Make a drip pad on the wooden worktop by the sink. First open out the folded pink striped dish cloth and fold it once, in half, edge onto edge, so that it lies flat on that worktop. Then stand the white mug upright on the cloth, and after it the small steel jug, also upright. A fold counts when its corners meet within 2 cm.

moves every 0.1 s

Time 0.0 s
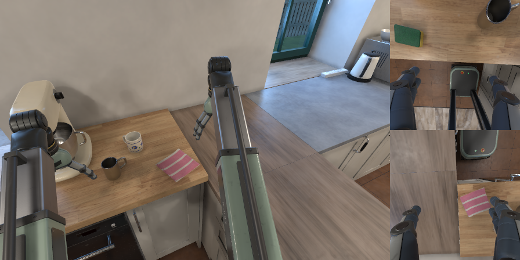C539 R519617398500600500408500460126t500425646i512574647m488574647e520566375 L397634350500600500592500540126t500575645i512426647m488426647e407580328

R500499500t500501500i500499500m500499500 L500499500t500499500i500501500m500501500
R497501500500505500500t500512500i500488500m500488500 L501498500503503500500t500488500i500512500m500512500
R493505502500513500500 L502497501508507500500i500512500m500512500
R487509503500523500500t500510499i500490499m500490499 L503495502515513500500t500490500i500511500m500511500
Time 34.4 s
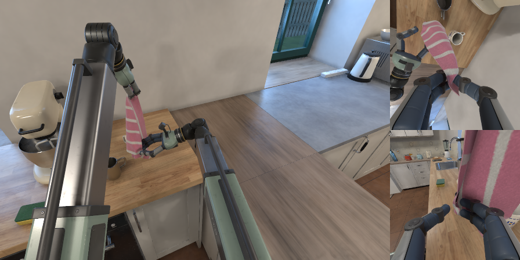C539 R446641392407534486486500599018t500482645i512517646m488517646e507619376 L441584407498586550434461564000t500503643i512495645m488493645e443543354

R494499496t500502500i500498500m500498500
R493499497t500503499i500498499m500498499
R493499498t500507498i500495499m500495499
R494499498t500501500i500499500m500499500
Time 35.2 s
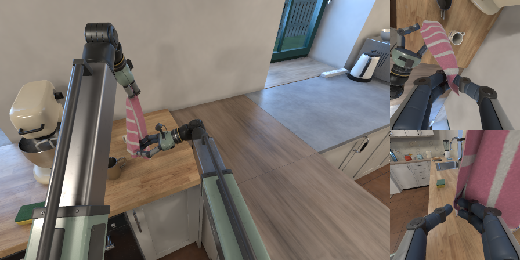C539 R443641391407534486485500599011t500486645i512514646m488514646e505619375 L441584407498586550434461564000t500503643i512495645m488493645e443543354

hold
hold
hold
hold
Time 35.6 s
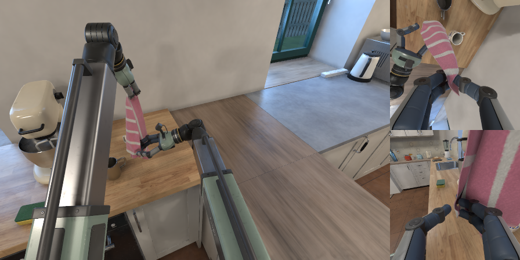C539 R443641391407534486486500599013t500484645i512515646m488514646e505619375 L441584407498586550434461564000t500503643i512495645m488493645e443543354

hold
hold
hold
hold
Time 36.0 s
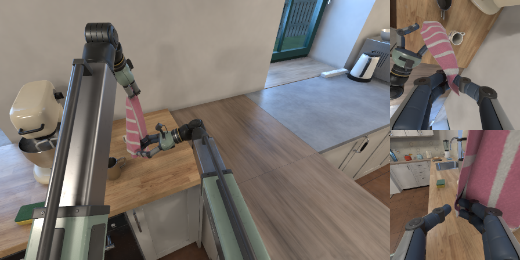C539 R443641391407534486486500599013t500484645i512515646m488514646e505619375 L441584407498586550434461564000t500503643i512495645m488493645e443543354

hold
hold
hold
hold
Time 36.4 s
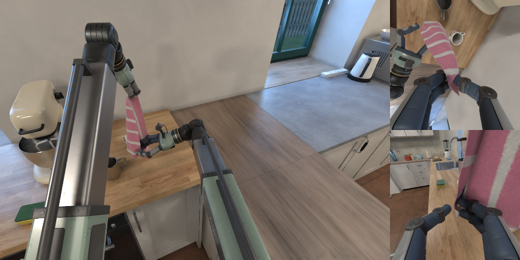C539 R443641391407534486486500599013t500484645i512515646m488514646e505619375 L441584407498586550434461564000t500503643i512495645m488493645e443543354

hold
R497499499
R495499498
R492499497
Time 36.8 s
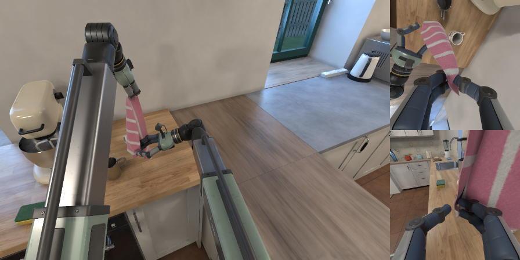C539 R443641391407534486485500599013t500484645i512515646m488514646e504619375 L441584407498586550434461564000t500503643i512495645m488493645e443543354

R492499497
hold
R497499498
hold
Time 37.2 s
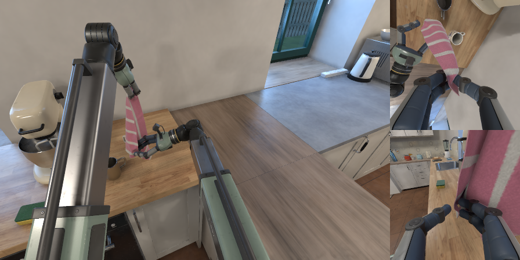C539 R441641391407534486486500599013t500484645i512515646m488514646e503619374 L441584407498586550434461564000t500503643i512495645m488493645e443543354

Rt500504500i500496500m500496500
hold
Ri500495500m500495500
Rt500504500i500495500m500495500
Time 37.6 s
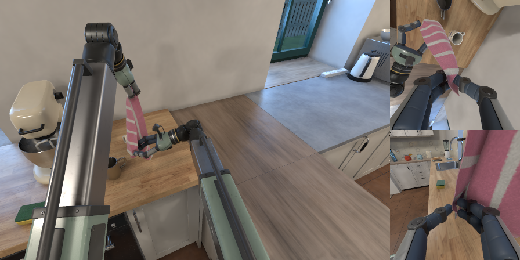C539 R441641390407534486486500599006t500488645i512511646m488511646e503619374 L441584407498586550434461564000t500503643i512495645m488493645e443543354

Ri500495500m500495500
Rt500504501i500495500m500495500
Rt500504501i500495500m500495500
Rt500504500i500495500m500495500
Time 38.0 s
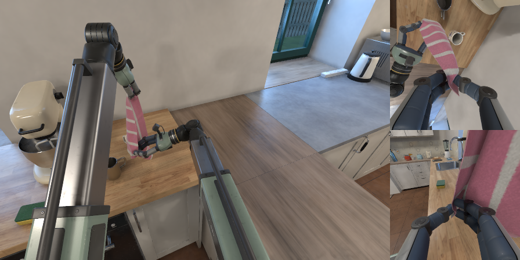C539 R441641390407534486486500599000t500492646i512506647m488506647e503619374 L441584407498586550434461564000t500503643i512495645m488493645e443543354

Rt500506500i500495500m500495500
Rt500507499m500495499
Rt500507497i500495498m500494498
Rt500513494i500489495m500489495
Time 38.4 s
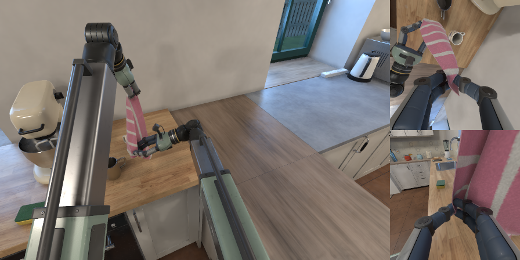C539 R441641390407534486486500599000t500493647i512505648m488505648e503619374 L441584407498586550434461564000t500503643i512495645m488493645e443543354

Rt500517491i500486493m500485493
hold
hold
hold
hold
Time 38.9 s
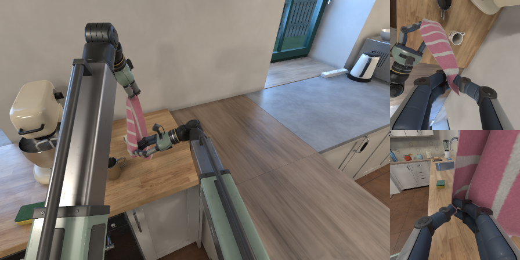C539 R441641390407534486486500599000t500494646i512504648m488504648e503619374 L441584407498586550434461564000t500503643i512495645m488493645e443543354

hold
R507496504502500497500 L498500501500493496500
R514493508504500494500 L497502502501485491500
R522490513506501491500 L495503504502476486500
R526488515507501490500 L494504504502471484500
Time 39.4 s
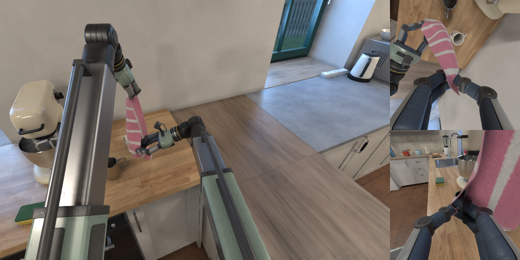C539 R444639392409539488486497599000t500494646i512504648m488504648e505615375 L441584407498586551423466555000t500504643i512495645m488493645e443544354

R529487517507501489500 L493504504502469482500
R529486517508500489500 L493505504502468482500
R529487517508501489500 L493505505503468481500
R529487517508501489500 L493505505503468481500
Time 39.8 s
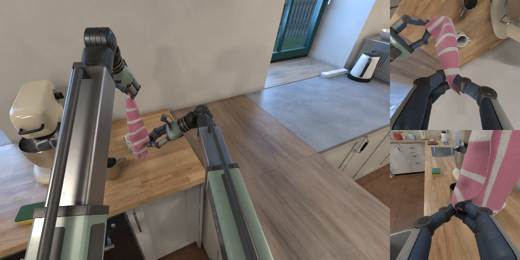C539 R454636398414551492486491599000t500494646i512504648m488504648e510606378 L439586409497585552404483522000t500504643i512494645m488494645e441546355

R527485518508501488500 L493506505503468481500
R525484521509501487500 L493507505502468482500
R521481525510501486500 L492509506502469482500
R519480528510501485500 L492510507502469481500
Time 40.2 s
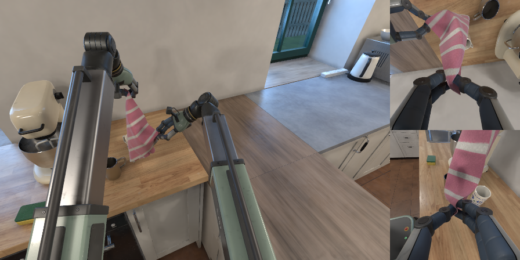C539 R463631405422563499485483597000t500494646i512504648m488504648e513597381 L436589411496585553401504486000t500504643i512494645m488494645e440548356

R517479531510501485500 L491511507502469481500
R517479532511501484500 L491512507502468481500
R517479532511501484500 L490512507501468481500
R517479531511501484500 L490512507502468481500
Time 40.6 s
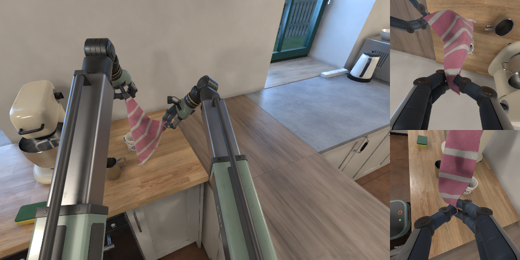C539 R469625416435575508482475595000t500494646i512504648m488504648e512585387 L433593414495585553416525453000t500504643i512494645m488494645e438552358

R516479530511501484500 L490512507502468481500
R515480530512501484500 L491513507502468481500
R512481528512502484500 L491513507502468480500
R508483527512502484500 L491513507503469480500
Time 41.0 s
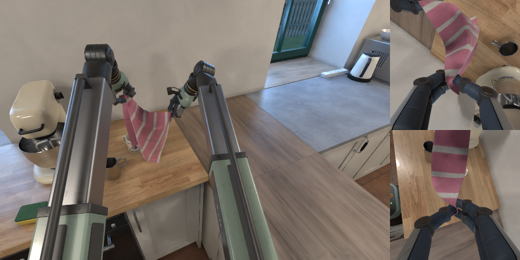C539 R475619426450584519478466591000t500494646i512504648m488504648e509575391 L430597416494585553445542427000t500504643i512494645m488494645e436556361

R505484525512502485500 L491513507504469481500
R503486524512501485500 L491514506504469481500
R503486524513501484500 L490515507504469481500
R502486524513501484500 L490515507504469480500
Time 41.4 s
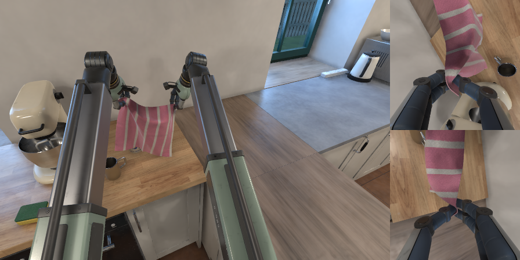C539 R477614435465588531473459587000t500494646i512504648m488504648e503569393 L427602419494584554484553417000t500504643i512494645m488494645e434560362

R502487524513502484500 L490514507504469481500
R502487522512502485500 L491513506503470482500
R502489520511502487500 L493512505503474484500
R502491516509501489500 L494509505503479487500
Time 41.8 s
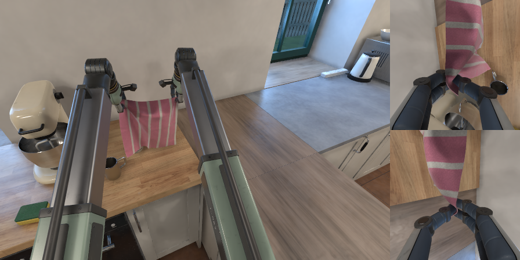C539 R478610443481588544466452581000t500494646i512504648m488504648e495565393 L424607421493583555524555420000t500504643i512494645m488494645e432565364

R501494510 L496506503502486491500
hold
hold
L500499499
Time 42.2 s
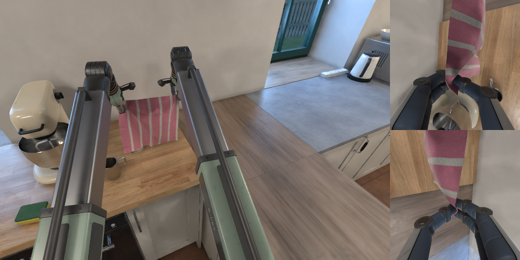C539 R479609446487587548464451579000t500494646i512504648m488504648e493565394 L423609422492583555538554425000t500504643i512494645m488494645e431566365

hold
hold
hold
hold
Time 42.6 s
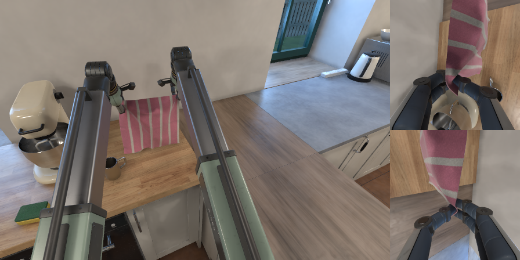C539 R479609446487587548464451579000t500494646i512504648m488504648e493565394 L423609422492583555538554425000t500504643i512494645m488494645e431566364

hold
hold
hold
hold
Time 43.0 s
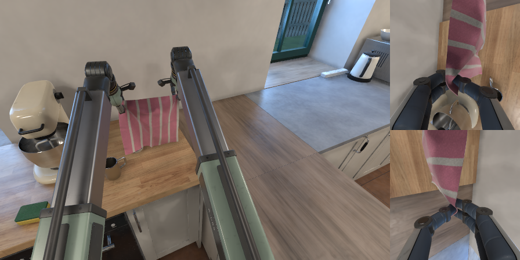C539 R479609446487587548464451579000t500494646i512504648m488504648e493565394 L423609422492583555538554425000t500504643i512494645m488494645e431566364

hold
hold
hold
hold
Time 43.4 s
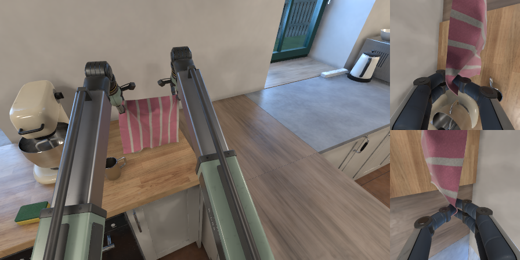C539 R479609446487587548464451579000t500494646i512504648m488504648e493565394 L423609422492583555538554425000t500504643i512494645m488494645e431566364

hold
R500499498 L500501498499500500500
R502503492495500498500 L502511493495500499500
R504508484490500497500 L504524486490500498500
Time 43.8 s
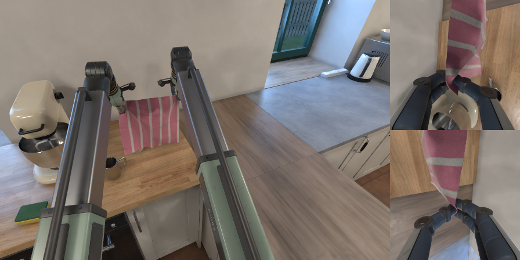C539 R479609445487587547464452580000t500494646i512504648m488504648e493565394 L423610421493584554538553424000t500504643i512494645m488494645e431567365

R506515476485500496500 L507536479484500498500
R509521470482500495500 L509542474481500497500
R512528466480500494500 L511542471480500497500
R515533463480500494500 L512540469479500497500
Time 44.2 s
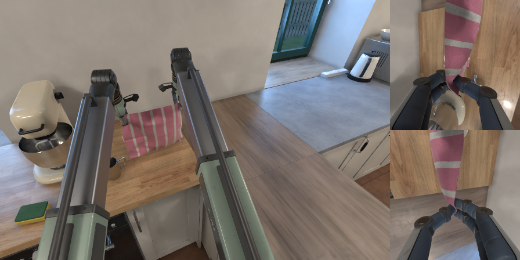C539 R481616436492595530462469587000t500494646i512504648m488504648e492566395 L426623413495593537539536415000t500504643i512494645m488494645e432573367

R516537462480500494500 L514538468479500497500
R517539461480500495500 L514537467480500497500
R517539461482500495500 L515537467482500498500
R517540462485500496500 L515536467484500498500
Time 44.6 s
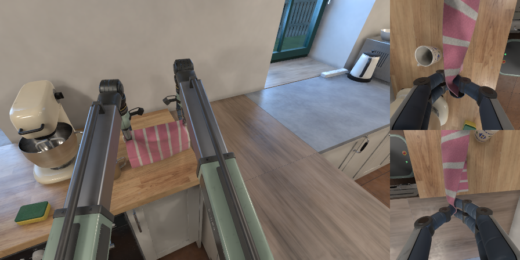C539 R487629423498600509460491591000t500494646i512504648m488504648e494575394 L431636402498599516540515410000t500503643i512494645m488494645e434581368

R516540461 L515537466488500498500
R517541461495500499500 L515536466492500499500
R517540460 L515537465495500499500i500507497
R517540461 L515536465496500500500
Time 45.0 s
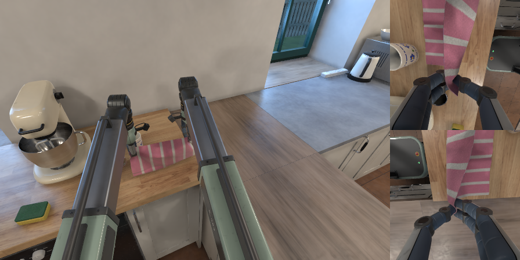C539 R493643410500600500460499592000t500494646i512504648m488504648e498587386 L436648391499600505540505408000t500503643i512494645m488494645e438591363

R517540461 L515537465496500499500t500493496
R517541461 L515536465
R517540460 L516535464497500499500
R517539459 L516533463498500500500
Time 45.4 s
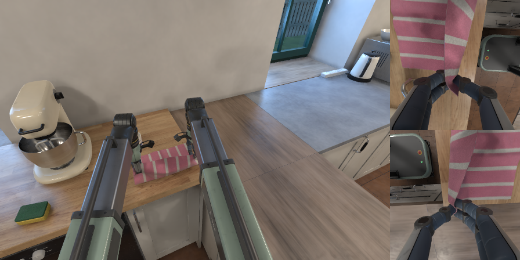C539 R498657397499600500460499592000t500494646i512504648m488504648e504599373 L441661379500600501540501408000t500503643i512494645m488494645e442602354

R518538458 L516532462
R518538458 L516531461
R519535457 L517528460
R518532457 L517525460
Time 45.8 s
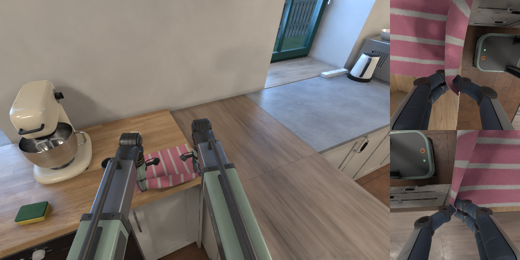C539 R504670383499600500460499592000t500494646i512504648m488504648e509610359 L446671367500600500540500408000t500503643i512494645m488494645e447611341

R517526461 L516520462
R514520467 L514515468
R509512478 L509508478
hold
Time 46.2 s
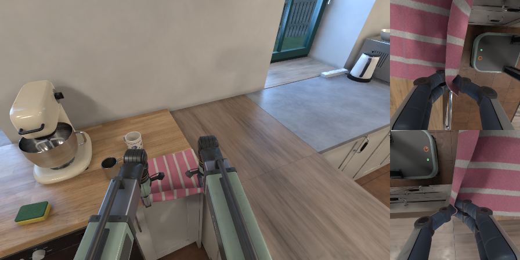C539 R509677372499600500460499592000t500494646i512504648m488504648e513616347 L451677356500600500540500408000t500503643i512494645m488494645e451616330

R501501496
hold
hold
R498499498 L500500494
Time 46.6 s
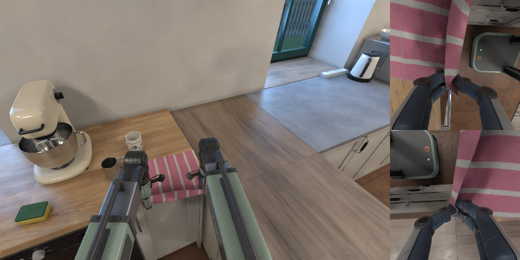C539 R509678371500600500460500592000t500494646i512504648m488504648e514617346 L451677355500600500540500408000t500503643i512494645m488494645e451616330

R496499496 L500500488
R495499495 L500500483
R494497495 L500497483
R494487502 L498488492
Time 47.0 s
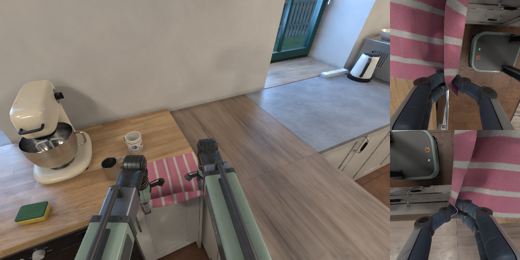C539 R508677370500600500460500592000t500494646i512504648m488504648e513616345 L451677350500600500540500408000t500503643i512494645m488494645e451616325

R493474510 L496477504
R490465522 L492469517
R487462531 L490467526
R485466539 L487471533
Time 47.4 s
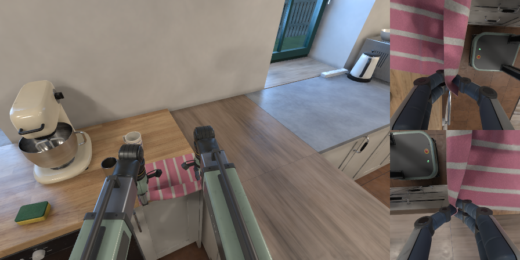C539 R505667377500600500460500592000t500494646i512504648m488504648e510609350 L449668355500600500540500408000t500503643i512494645m488494645e450610329

R483472544 L485476538
R482482547 L484484542
R481491550 L484492544
R480501551 L483500544
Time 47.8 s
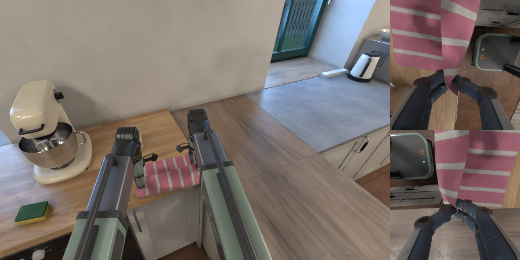C539 R499661392500600500460500592000t500494646i512504648m488504648e505603366 L444663369500600500540500408000t500503643i512494645m488494645e446604342

R480508551 L483506544
R481514549 L484512543
R482517547 L485515541
R484518541 L486515536
